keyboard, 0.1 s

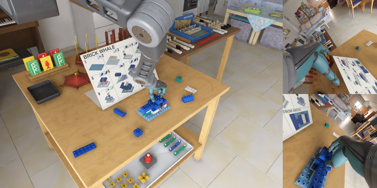R 80 674 813, 3 100 -1, 74 -1 67, 25, tips 15 26 124, 24 66 124, 6 66 125, -10 43 56. L -60 368 1106, 0 100 0, -76 0 -65, 96, tips 15 12 123, 21 -106 124, 4 -106 125, -13 -107 122. Base. Camera 747, 0 62 78, 100 0 0

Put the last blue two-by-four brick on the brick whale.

R> a1 s1 x15
